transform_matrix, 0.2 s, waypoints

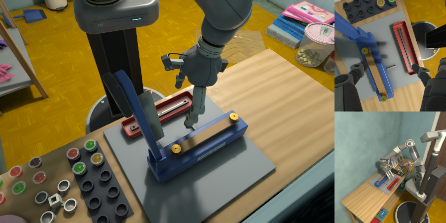R 511 153 194, -3 -26 -97, -99 12 0, 120, tips 0 -73 176, 30 125 157, 0 71 178, -30 122 159. Base. Camera 893 -7 686, -58 17 -80, 28 96 0
matrix: -0.114 -0.993 -0.027 0.511 -0.959 0.117 -0.257 0.153 0.258 -0.003 -0.966 0.194; gripper: 0.120; thumb: 0.000 -0.073 0.176; index: 0.030 0.125 0.157; middle: 0.000 0.071 0.178; ring: -0.030 0.122 0.159
base: 0.000 0.000 0.000

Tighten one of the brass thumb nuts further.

matrix: -0.178 -0.984 -0.018 0.476 -0.974 0.179 -0.140 0.157 0.141 -0.007 -0.990 0.216; middle: 0.000 0.070 0.178; ring: -0.030 0.125 0.156
base: 0.000 0.000 -0.001
